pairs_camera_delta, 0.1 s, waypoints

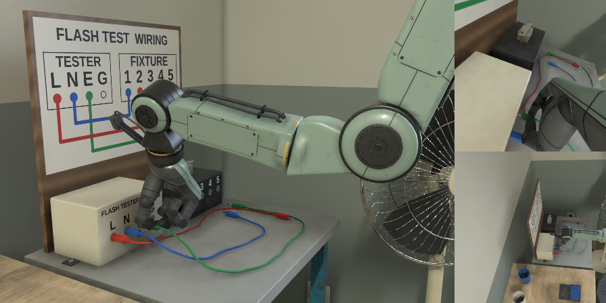R -142 151 853, -39 92 9, 57 16 80, 0, tips 21 43 128, 24 68 131, 8 54 76, -14 52 67. Base. Camera 1234, 0 -98 -20

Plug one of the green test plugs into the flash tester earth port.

position x=-10 y=-1 z=+5 rotation rx=-0.2 ry=+1.3 rz=-0.1 thumb thumb_x=+4 thumb_y=+20 thumb_z=-11 index index_x=+4 index_y=-20 index_z=-13 middle middle_x=+0 middle_y=+0 middle_z=+0 ring ring_x=+0 ring_y=-1 ring_z=+0 | base forward=+0 left=+0 turn_left=+0.0
